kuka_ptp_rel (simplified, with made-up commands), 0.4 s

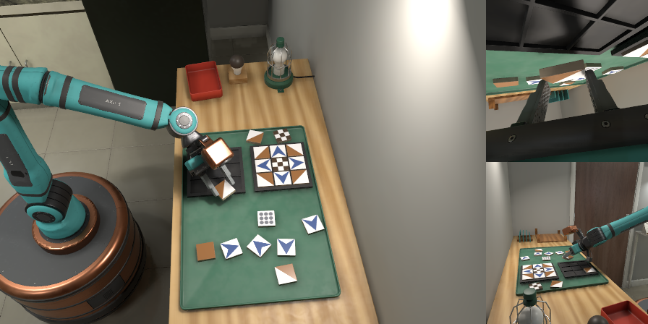R joints 0 0 114 -58 44 85, 742 -130 921, 52 -59 -62, 75 66 0, 49. Camera 843 -811 1935, -3 61 -80, 100 1 -3

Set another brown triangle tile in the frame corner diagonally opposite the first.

PTP_REL {A1 -3.92, A2 5.32, A3 -6.13, A4 1.49, A5 16.27, A6 11.30}
GRIP(43.2)
